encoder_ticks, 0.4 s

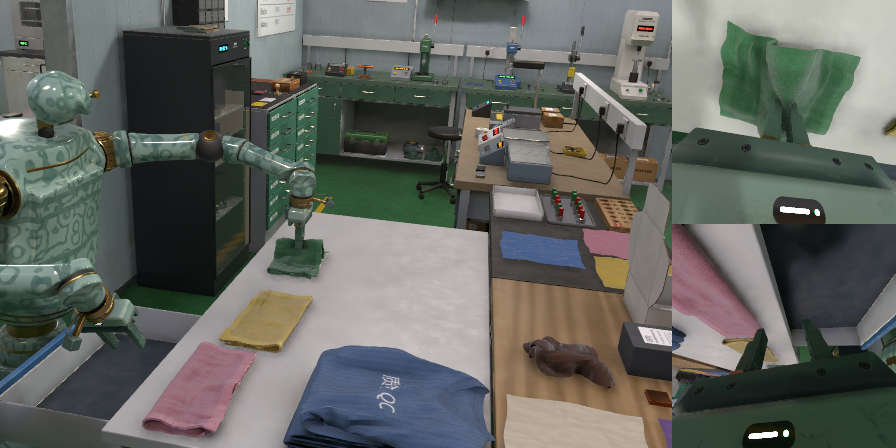R joints 79 78 -74 107 130 -75 -51, 477 -330 895, 15 50 -85, -98 -1 -18, 50. L joints 108 32 -123 42 -89 89 -21, 651 387 866, -1 -1 -100, 1 -100 1, 8. Torso joints 250. Base. Camera 1112 -1409 1599, -18 92 -34, 98 21 5
2941,2941,1210,3260,3525,1189,1464,50,3273,2413,643,2529,1036,3057,1810,8,250,0,0,2048

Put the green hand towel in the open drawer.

2941,2941,1209,3260,3524,1189,1465,50,3350,2430,629,2584,1018,3114,1815,5,250,0,0,2048
